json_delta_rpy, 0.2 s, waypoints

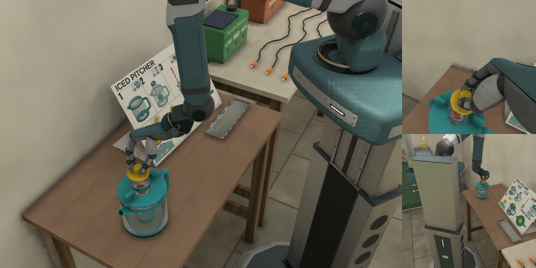R 507 -172 210, 42 24 -88, 55 -83 4, 14, tips 15 30 124, 22 58 126, 3 59 125. Base. Camera 679 581 974, -32 -68 -65, -90 43 0

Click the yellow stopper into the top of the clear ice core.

{"arm": {"position": {"x": -2.6, "y": 7.4, "z": -3.8}, "rotation": {"roll": 0.0, "pitch": 0.0, "yaw": 0.3}, "grip": 0.00, "thumb": {"thumb_x": 2.5, "thumb_y": 20.2, "thumb_z": -6.5}, "index": {"index_x": -1.4, "index_y": -13.5, "index_z": -5.1}, "middle": {"middle_x": 0.8, "middle_y": -5.9, "middle_z": -2.6}}, "base": {"forward": 0.1, "left": 0.0, "turn_left": 0.0}}
